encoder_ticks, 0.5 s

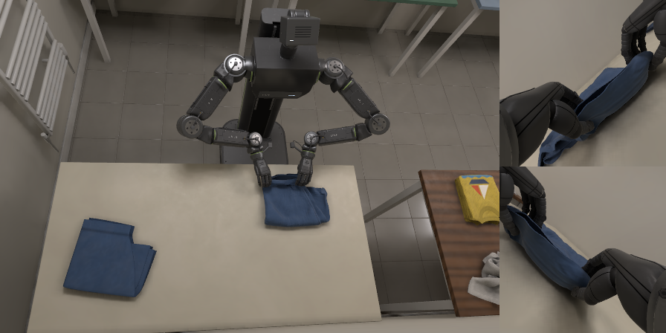R joints 71 43 -112 127 -18 -71 105, 476 -59 31, 51 19 -84, 81 21 55, 14, tips 13 26 105, 18 53 106, 3 54 106, -11 52 102, -24 53 92. L joints 73 47 -114 129 -19 -70 106, 475 84 33, 51 -18 -84, -82 20 -54, 15, tips 13 -27 104, 18 -54 105, 3 -54 105, -11 -54 102, -23 -55 92. Torso joints 659. Base. Camera 1014 -350 1445, -40 14 -91, 7 99 12
2853,2533,775,3495,1839,1238,3243,14,13,26,105,18,53,106,3,54,106,-11,52,102,-24,53,92,2873,2583,752,3516,1829,1256,3258,15,13,-27,104,18,-54,105,3,-54,105,-11,-54,102,-23,-55,92,659,0,0,2048

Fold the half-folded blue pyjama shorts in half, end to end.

2853,2533,775,3495,1839,1238,3243,32,13,15,104,18,64,105,3,63,105,-10,64,102,-23,66,92,2873,2583,752,3516,1829,1257,3259,33,12,-15,104,17,-64,105,3,-64,105,-11,-64,102,-23,-65,92,659,0,0,2048
